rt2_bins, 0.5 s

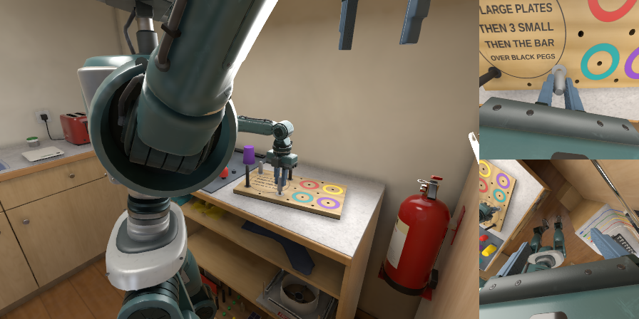R 360 -209 1374, 0 0 -100, 0 -100 0, 110. L 434 215 914, 0 0 -100, 51 -86 0, 20. Base. Camera 53 -533 1341, 26 89 -37, 96 -29 -2

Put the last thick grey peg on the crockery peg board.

0 128 128 128 128 128 128 0 128 128 119 128 128 164 255 128 128 128
